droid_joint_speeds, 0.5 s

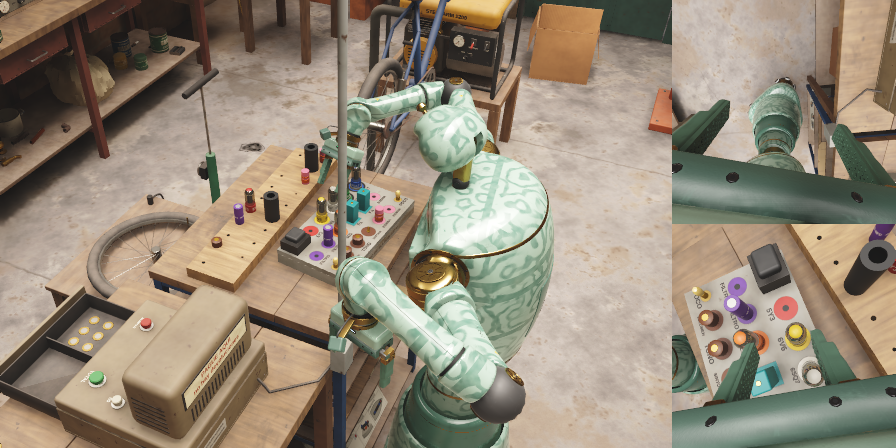R joints 107 75 -102 116 -90 68 -49, 453 -265 172, 22 50 -84, 91 -41 -1, 56. L joints 84 126 -37 131 -118 153 -163, 153 452 334, 0 -1 -100, 90 -43 0, 110. Torso joints 347. Base. Camera -83 1302 1390, 24 -73 -64, -95 -31 0

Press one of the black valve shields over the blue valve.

[-0.02, -0.52, -0.06, -0.55, -0.21, -0.24, 0.79, 0.49, 0.00, 0.00, 0.01, 0.00, 0.00, 0.00, 0.00, 0.00, -0.001, 0.000, 0.000, 0.000]
